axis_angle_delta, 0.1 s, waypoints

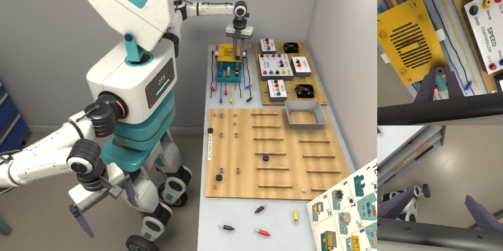R 219 -470 229, 0 0 -100, -40 -92 0, 128. L 243 636 104, 0 0 -100, 100 4 0, 23. Base. Camera 640 -770 993, -33 64 -69, 91 41 -6

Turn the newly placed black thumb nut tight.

right position: 0.1 0.0 0.0; rotation: 0.16 0.32 0.93 0.4
left position: -0.1 0.1 0.1; rotation: 0.00 0.00 -1.00 38.9; gripper: 3.3
base: 0.0 0.0 0.0
